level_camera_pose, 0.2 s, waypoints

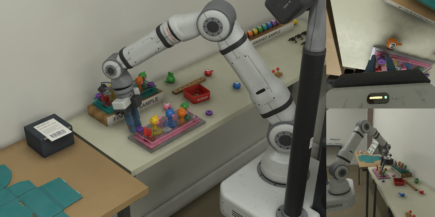R -117 901 1377, 23 97 -11, 41 0 91, 27. Camera 945, -1 52 86, 100 3 0
R471725594523597489541500591027

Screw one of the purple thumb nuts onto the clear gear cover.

R474725593524597492530500595027
